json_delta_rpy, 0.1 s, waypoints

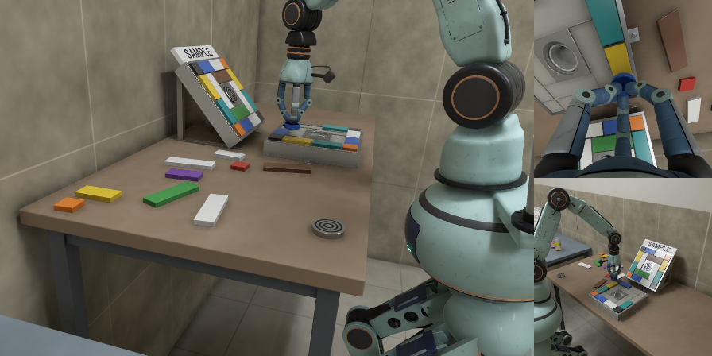R 362 -179 108, 0 1 -100, 71 71 1, 6, tips 0 -10 147, 10 6 146, -9 6 147. Base. Camera 165 847 328, 23 -91 -36, -96 -26 6

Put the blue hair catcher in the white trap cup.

{"arm": {"position": {"x": -30.7, "y": -52.1, "z": -2.0}, "rotation": {"roll": -0.6, "pitch": 0.6, "yaw": 0.1}, "grip": 0.00, "thumb": {"thumb_x": 0.0, "thumb_y": 5.2, "thumb_z": -2.4}, "index": {"index_x": -6.6, "index_y": -3.6, "index_z": -3.4}, "middle": {"middle_x": 6.3, "middle_y": -3.8, "middle_z": -3.4}}, "base": {"forward": -0.4, "left": -0.4, "turn_left": 0.0}}
